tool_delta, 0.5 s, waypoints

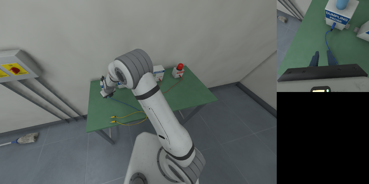R -266 649 468, -33 92 21, 70 9 71, 26. Base. Head 16 52. Camera 735, 0 78 62, 100 0 0

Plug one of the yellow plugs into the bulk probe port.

R399453468521495431500 B500500500 E499500
